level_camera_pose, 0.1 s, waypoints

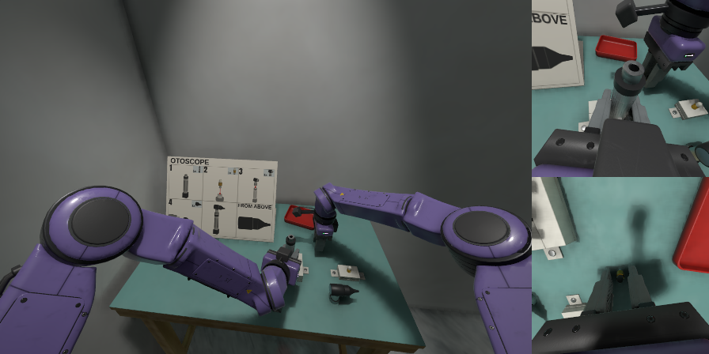R 186 590 479, -1 100 1, 7 -1 100, 27. L 75 538 405, 36 46 81, 92 0 -40, 30. Camera 616, 0 54 84, 100 0 0
R547647370499600501507499600027 L519634351536546581592500460030

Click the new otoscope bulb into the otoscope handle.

R547640370499600501507499600027 L519634351536546581592500460020
